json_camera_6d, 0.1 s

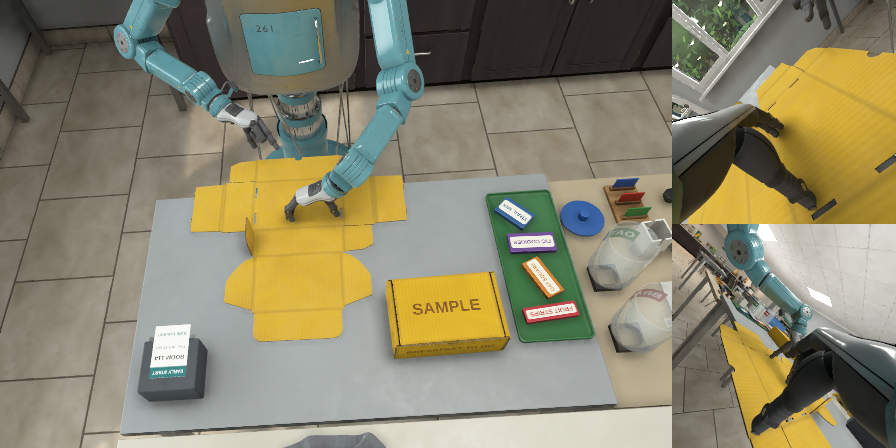R -189 -209 1440, 47 73 50, 62 13 -77, 70, tips 15 -13 123, 15 101 125, 6 44 74. L -58 -26 1386, 3 55 83, 100 -3 -2, 96, tips 15 12 123, 21 -106 124, 5 -101 126. Base. Camera 1950, -5 -53 -84
{"right": {"position": [-0.189, -0.209, 1.440], "rotation": [0.624, -0.676, 0.392, 0.624, 0.129, -0.771], "gripper": 0.070, "thumb": [0.015, -0.013, 0.123], "index": [0.015, 0.101, 0.125], "middle": [0.006, 0.044, 0.074]}, "left": {"position": [-0.058, -0.026, 1.386], "rotation": [-0.019, -0.831, 0.556, 0.999, -0.034, -0.018], "gripper": 0.096, "thumb": [0.015, 0.012, 0.123], "index": [0.021, -0.106, 0.124], "middle": [0.005, -0.101, 0.126]}, "base": [0.000, 0.000, 0.000]}

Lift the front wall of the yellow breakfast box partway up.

{"right": {"position": [-0.189, -0.207, 1.441], "rotation": [0.621, -0.680, 0.389, 0.627, 0.133, -0.767], "gripper": 0.070, "thumb": [0.015, -0.013, 0.123], "index": [0.015, 0.105, 0.123], "middle": [0.006, 0.044, 0.074]}, "left": {"position": [-0.053, -0.018, 1.405], "rotation": [-0.021, -0.845, 0.534, 0.994, -0.074, -0.077], "gripper": 0.096, "thumb": [0.015, 0.012, 0.123], "index": [0.021, -0.107, 0.124], "middle": [0.004, -0.107, 0.127]}, "base": [0.000, 0.000, 0.000]}
